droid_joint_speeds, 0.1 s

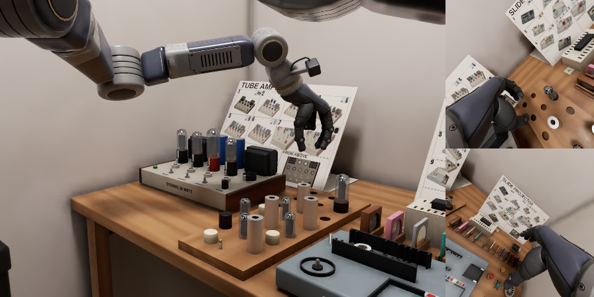R joints 65 78 -51 106 67 -98 27, 481 -313 331, 0 0 -100, 100 0 0, 96, tips 15 -12 123, 21 106 124, 4 106 125, -13 107 122, -28 104 102. L joints 30 70 -75 75 50 -65 28, 632 115 155, 0 0 -100, -96 27 0, 38, tips 15 -21 124, 24 -73 125, 6 -74 125, -10 -40 66, -22 -39 59. Torso joints 619. Base. Camera -147 -355 342, 71 67 -22, 69 -73 0

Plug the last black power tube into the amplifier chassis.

[0.00, 0.00, 0.00, 0.00, 0.00, 0.00, 0.00, 0.00, 0.000, 0.000, 0.000, 0.000, 0.000, 0.000, 0.000, 0.000, 0.000, 0.000, 0.000, 0.000, 0.000, 0.000, 0.000, -0.59, 0.02, 0.03, -0.32, -0.20, 0.00, 0.24, 0.61, 0.000, 0.000, 0.000, 0.000, 0.000, 0.000, 0.000, 0.000, 0.000, 0.000, 0.000, 0.000, 0.000, 0.000, 0.000, -0.002, 0.000, 0.000, 0.00]
